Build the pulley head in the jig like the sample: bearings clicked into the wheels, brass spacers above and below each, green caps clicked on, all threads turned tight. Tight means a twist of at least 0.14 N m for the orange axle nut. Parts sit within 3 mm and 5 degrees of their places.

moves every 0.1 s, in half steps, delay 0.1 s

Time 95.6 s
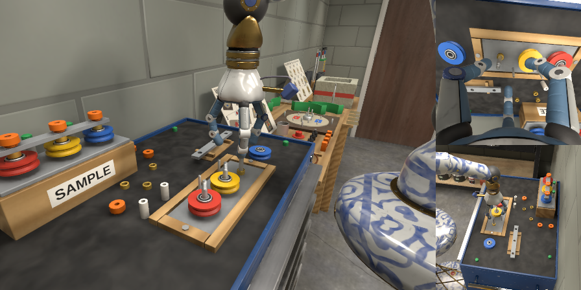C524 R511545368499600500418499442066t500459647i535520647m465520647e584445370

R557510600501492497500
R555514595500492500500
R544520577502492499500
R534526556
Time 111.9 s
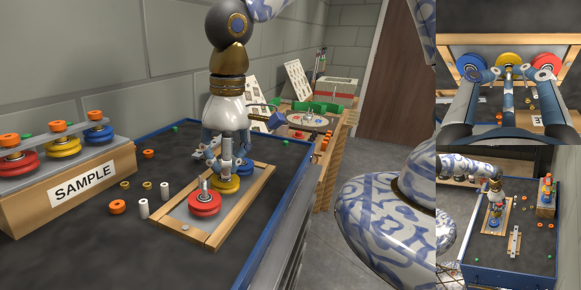C524 R503554354500600501414501450014t500486647i514508646m488507646e571451371

R500500500
hold
Rt500502499i497499499m503498499
R500500500500498500500t500501500i499500500m501499500
R500500500500494500500t500499500i501500500m499500500
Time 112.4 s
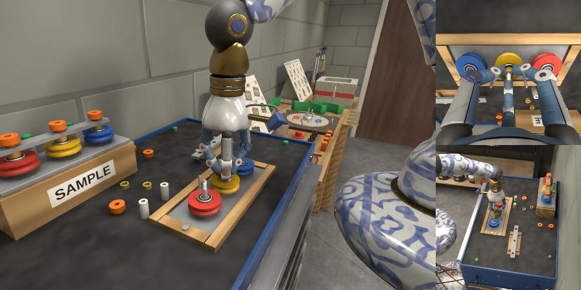C524 R503554354500600501414501450014t500486647i514508646m487507646e571451371

Rt500499500i501501500m499501500
Rt500498500i502501500m498501500
Rt500497500i502501500m498501500
R500498500t500496500i503502500m496502500
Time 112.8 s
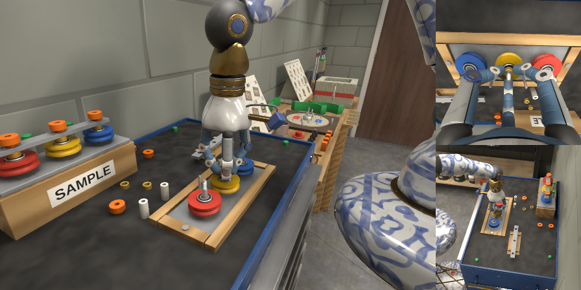C524 R503554354500600501415501447017t500484647i515509646m486508647e571451371

R500486500500504500500t500496500
R498470501500506500500m497502500
R490450502
R474444504500502500500
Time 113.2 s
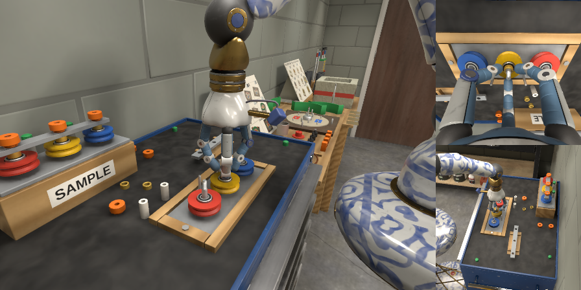C524 R503551354500600501414500449025t500479647i518511646m482510647e573450371

R446470505500504500500
R424504507500506500500
R411524508500506500500
R412528510500506500500
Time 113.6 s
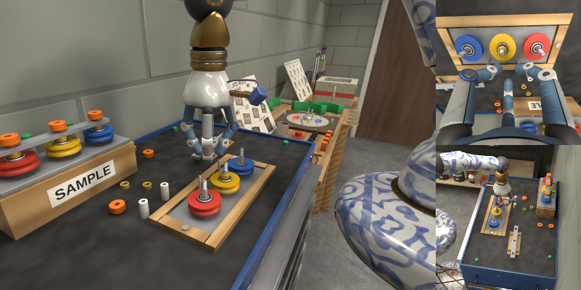C524 R493545355500600500413501452026t500479647i518511646m482510647e567453372

R414528509500506500500e423564512
R413528507501506502500
R422526508
R436522505501504502500
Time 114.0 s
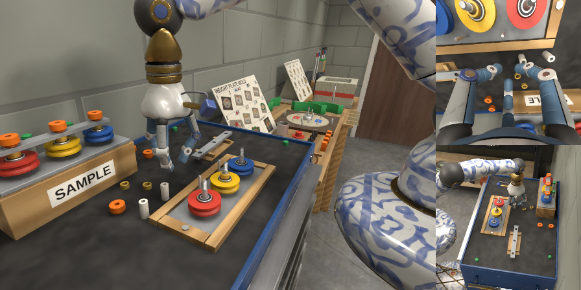C524 R475550357502600500411502455026t500479647i518511646m482510647e551466374

R456514504
R474510504
R485504501
R492502501
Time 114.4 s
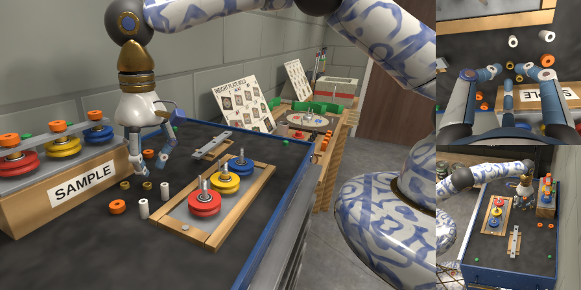C524 R465554357501600500410501457026t500479647i518511646m482510647e543475372

hold
R498500501
hold
hold
R500508500t500498500i502501501m498501500
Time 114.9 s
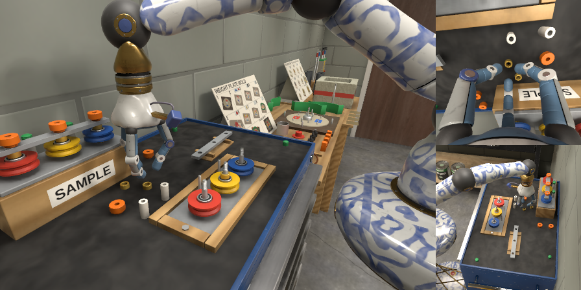C524 R464554358501600501410501457026t500479647i518511646m482510647e542476372

R500516500
R500522500m499501500
R502522499
R502522499
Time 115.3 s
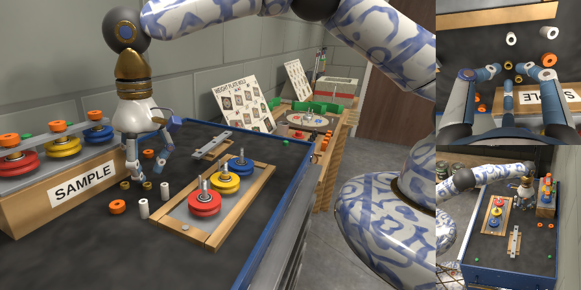C524 R463557357501600501410501457030t500477647i520512647m480511647e541477372

R501522502
R500522500
R500518500
R500512500
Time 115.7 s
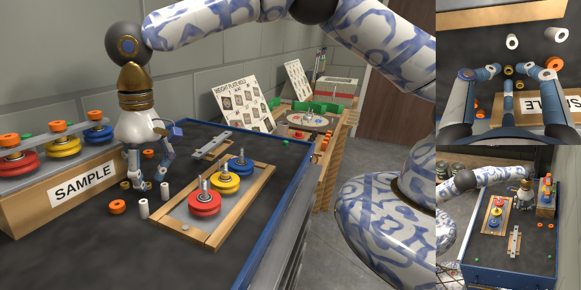C524 R464562358501600501410501457030t500477647i520512647m480512647e540478372

R500508500499500503500
hold
hold
hold
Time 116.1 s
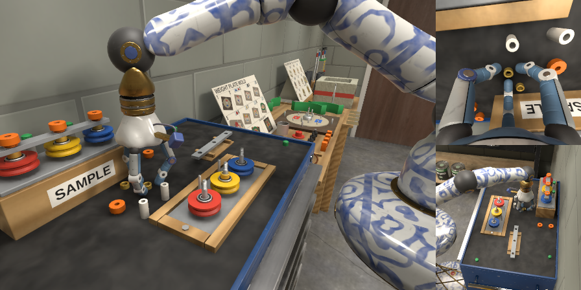C524 R464564358500600500410500457029t500477647i520512647m480511647e540478373

R500500500500498500500t500505500i495497500m505497500
R500500500500496500500
Rt500506500m505497500
Rt500506500i495497500m505497500
Rt500505500i495497500m505497500
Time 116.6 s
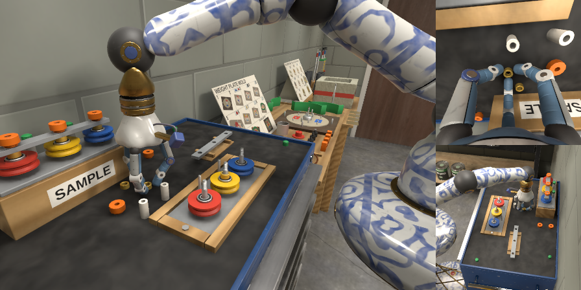C524 R464564357500600500411500455020t500482647i516509647m485509647e540478373

Rt500506500i495497500m505497500
Rt500502498i497498498m503498498
R500500500t500504498i495497497m505497497
R500494500500502500500
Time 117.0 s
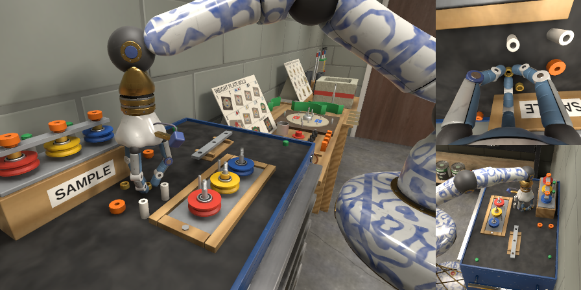C524 R464563358500600500411500455014t500485647i513508647m487508647e541478373

R504480499500504500500t500504498
R512462493
R524450485
R541448472500498500500
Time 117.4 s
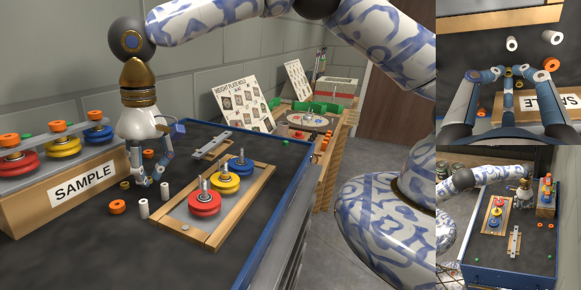C524 R465558357500600500410500457014t500486647i513508647m487507647e542476372

R555454464499496498500
R564460459499494498500e547450495
R567464456499494498500e548452492
R569468455499494498500e551452487
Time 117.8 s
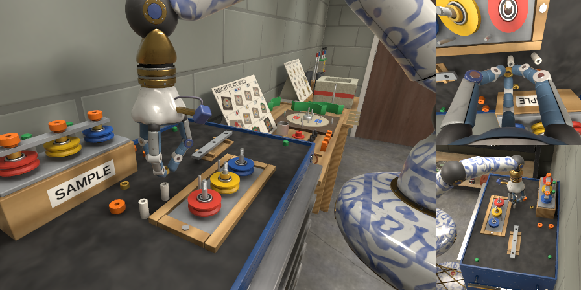C524 R477549349500600500411500454014t500486647i513508647m487507647e551465371

R569470455500494500500e549454484
R561476458499494498500
R553482465499496498500
R536492476499498498500
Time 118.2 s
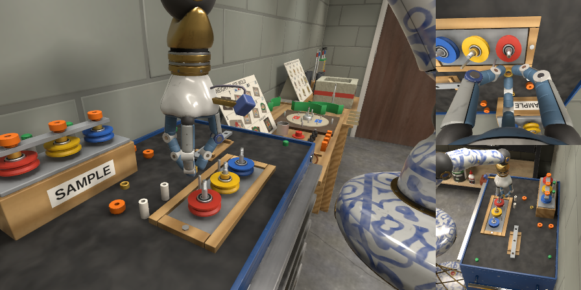C524 R490543340499600500413500451014t500486647i513508647m487507647e561455368

R522500485
R510506492499498498500
R503506497
hold
